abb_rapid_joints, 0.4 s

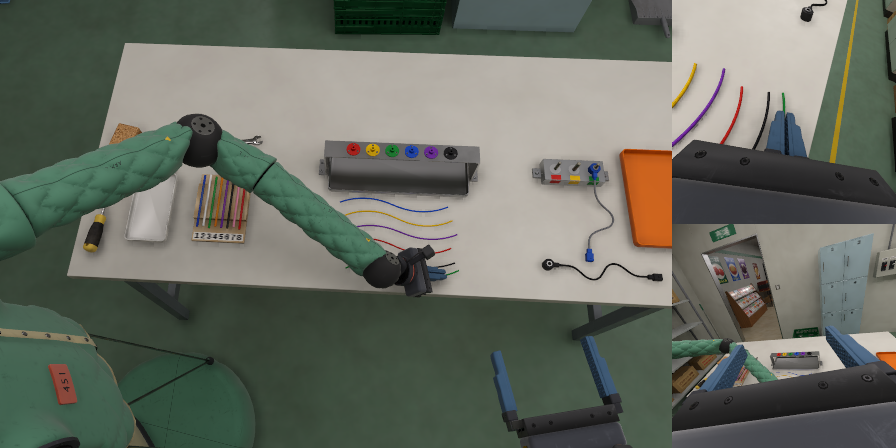R joints 33 50 9 107 -66 69 -33, 729 -446 1410, 47 88 -7, 88 -47 2, 110. L joints 66 11 -98 79 19 -45 -109, 886 -215 815, 68 -36 -64, -47 -88 0, 2. Torso joints 777. Camera 464 -369 2114, 21 30 -93, 80 -60 -1
T_ROB_R: MoveAbsJ [33.0,49.9,9.3,107.4,-66.0,69.2,-33.1], vmax, fine, tool0;
T_ROB_R: g_MoveTo 110.0;
T_ROB_L: MoveAbsJ [66.0,10.8,-97.5,78.7,18.7,-45.3,-108.6], vmax, fine, tool0;
T_ROB_L: g_MoveTo 2.1;
Set_torso [777.5];

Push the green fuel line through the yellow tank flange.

T_ROB_R: MoveAbsJ [32.9,50.0,9.3,107.5,-65.9,69.2,-32.9], vmax, fine, tool0;
T_ROB_R: g_MoveTo 71.9;
T_ROB_L: MoveAbsJ [66.9,11.2,-97.4,80.0,19.8,-46.5,-108.8], vmax, fine, tool0;
T_ROB_L: g_MoveTo 0.0;
